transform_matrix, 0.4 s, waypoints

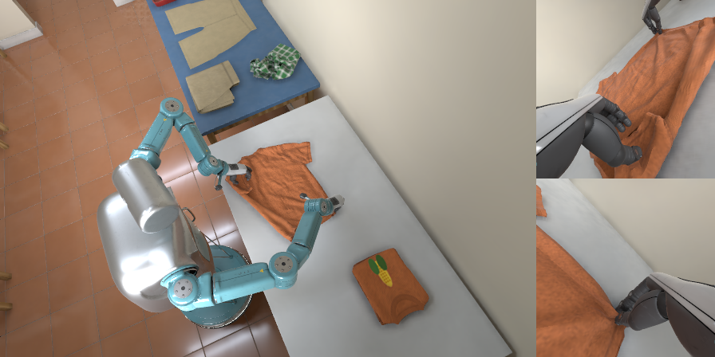R 696 -142 817, 0 0 -100, 100 5 0, 0, tips 14 40 125, 22 49 125, 7 52 126. L 416 183 838, -1 0 -100, -100 6 1, 38, tips 15 -20 124, 21 -73 126, 4 -73 126. Base. Camera 347 -535 2118, 12 46 -88, 87 -47 -12
right matrix: -0.051 0.999 0.000 0.696 0.999 0.051 0.004 -0.142 0.004 0.001 -1.000 0.817; gripper: 0.000; thumb: 0.014 0.040 0.125; index: 0.022 0.049 0.125; middle: 0.007 0.052 0.126
left matrix: -0.056 -0.998 -0.014 0.416 -0.998 0.056 -0.001 0.183 0.001 0.014 -1.000 0.838; gripper: 0.038; thumb: 0.015 -0.020 0.124; index: 0.021 -0.073 0.126; middle: 0.004 -0.073 0.126
base: 0.000 0.000 0.000

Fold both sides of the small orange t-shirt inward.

right matrix: -0.051 0.999 0.000 0.696 0.999 0.051 0.003 -0.142 0.003 0.001 -1.000 0.815; thumb: 0.020 0.080 0.103; index: 0.017 0.023 0.111; middle: 0.005 0.038 0.118
left matrix: -0.056 -0.998 -0.030 0.420 -0.998 0.056 0.002 0.184 0.000 0.030 -1.000 0.826
